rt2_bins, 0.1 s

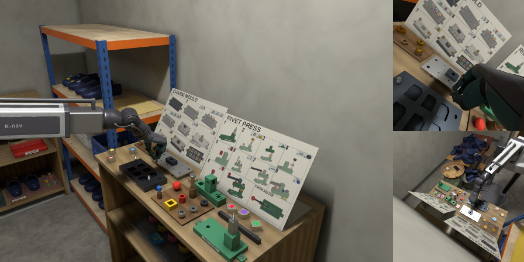R 715 -50 97, 0 0 -100, 99 12 0, 1, tips 15 40 121, 24 57 122, 6 55 122, -8 28 65, -17 31 56. Base. Camera 249 -1068 704, 50 76 -40, 84 -55 1

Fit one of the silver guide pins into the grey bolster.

0 124 112 124 128 128 128 255 128 128 128 128 128 128 128 128 128 128 128 128 128 128 128 128 128 128
